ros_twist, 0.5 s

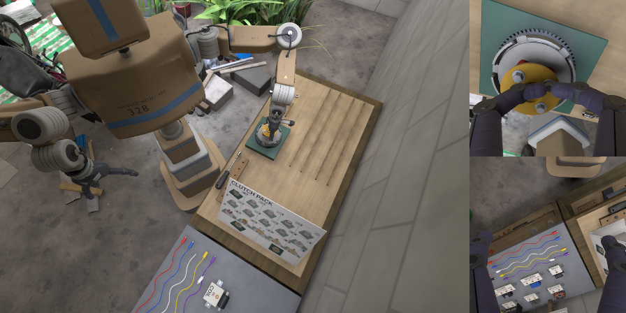R 340 -227 1274, 0 0 -100, 0 100 0, 126, tips 0 -74 146, 0 74 147. L 315 424 957, 0 0 -100, 76 -65 0, 4, tips 0 12 130, 0 -9 131. Base. Camera 715 34 1961, -35 16 -92, 49 87 -4

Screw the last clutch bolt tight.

right_twist: {linear: {x: 0.001, y: -0.001, z: 0.000}, angular: {x: 0.00, y: 0.00, z: 0.00}}
right_gripper: {position: 0.126}
right_thumb: {thumb_x: 0.000, thumb_y: 0.000, thumb_z: 0.000}
right_index: {index_x: 0.000, index_y: 0.000, index_z: 0.000}
left_twist: {linear: {x: 0.002, y: 0.001, z: -0.002}, angular: {x: 0.00, y: 0.00, z: -2.11}}
left_gripper: {position: 0.000}
left_thumb: {thumb_x: 0.000, thumb_y: 0.000, thumb_z: 0.000}
left_index: {index_x: 0.000, index_y: 0.000, index_z: 0.000}
cmd_vel: {linear: {x: 0.000, y: 0.000}, angular: {z: 0.000}}
